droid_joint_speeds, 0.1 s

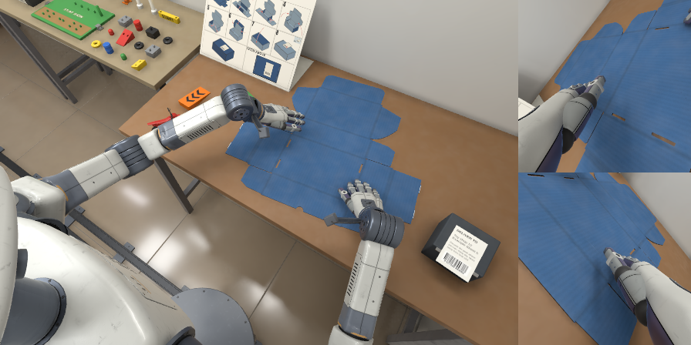R joints 19 28 -9 101 40 -78 -11, 569 -264 776, 0 0 -100, 90 43 0, 28, tips 56 104 74, 26 140 101, 5 154 102, -17 145 98, -39 121 88. L joints 51 16 -45 81 36 -74 15, 660 49 832, -1 0 -100, -89 45 1, 28, tips 55 -104 75, 26 -140 101, 5 -153 102, -17 -143 100, -39 -122 87. Torso joints 632. Base. Camera 177 -250 1588, 40 31 -86, 55 -83 -5

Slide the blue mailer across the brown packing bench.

[-0.03, -0.02, -0.02, -0.05, -0.02, 0.08, -0.03, 0.70, 0.000, 0.000, 0.000, 0.000, 0.000, 0.000, 0.000, 0.000, 0.000, 0.000, 0.000, 0.000, 0.000, 0.000, 0.000, 0.22, -0.09, 0.09, -0.94, 0.51, 0.46, -1.01, 0.70, 0.000, 0.000, 0.000, 0.000, 0.000, 0.000, 0.000, 0.000, 0.000, 0.000, 0.000, 0.000, 0.000, 0.000, 0.000, 0.000, 0.000, 0.000, 0.00]
